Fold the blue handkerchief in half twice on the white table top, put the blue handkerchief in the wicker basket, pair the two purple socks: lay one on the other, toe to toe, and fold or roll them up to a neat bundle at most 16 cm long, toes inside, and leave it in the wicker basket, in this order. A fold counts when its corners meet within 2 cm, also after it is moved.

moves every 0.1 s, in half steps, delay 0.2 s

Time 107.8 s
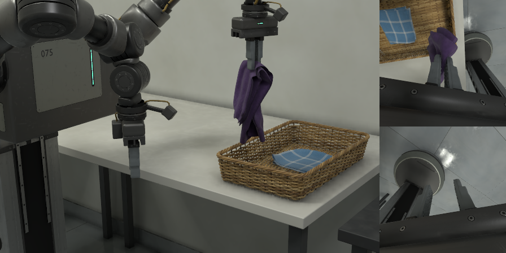C517 R465619549500600501515501401040e433521504 L539571605500600500411500455008e518496666

hold
hold
hold
B500500500
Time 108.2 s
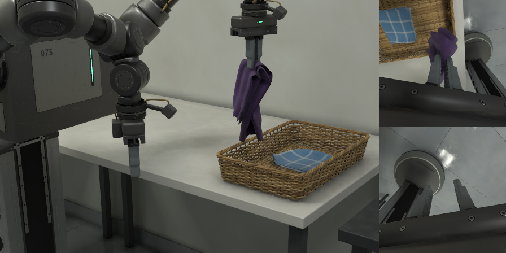C517 R465619549500600500515500401040e434521503 L538571606500600500411500454008e519496665

hold
L496498502500502500500
L498498501500514500500
L498500501500532500500
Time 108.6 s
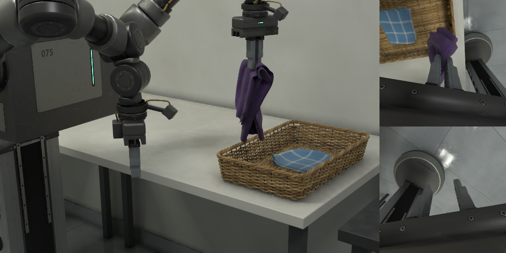C517 R465619549500600500515500401040e434521503 L539571605500600500411500455008e519496665

L496500502500550500500
L495500502500560500500
L493500503500566500500
L493500503500566500500
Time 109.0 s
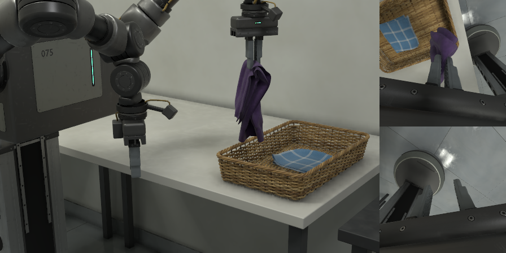C517 R465619549500600500515500401040e434521503 L538571606500600500403500478008e518495665

L495502502500566500500e491490504
L496506502500566500500
L495516502500566500500
L495526502500566500500
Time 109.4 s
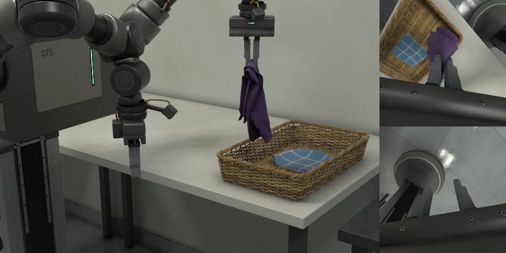C517 R465619549500600500515500401040e434521503 L537571606500600500403500523008e517494666

L495546504501554502500e523526503
L497564503500538500500e537542504
L498578501500520500500
L501580497500508500500
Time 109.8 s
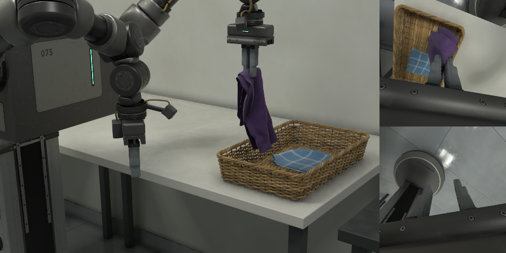C517 R465619549500600500515500401040e434521503 L536578607500600500420500560008e518496667

L509576491e540550487
L519572483e541556480
L534566472
L546566465
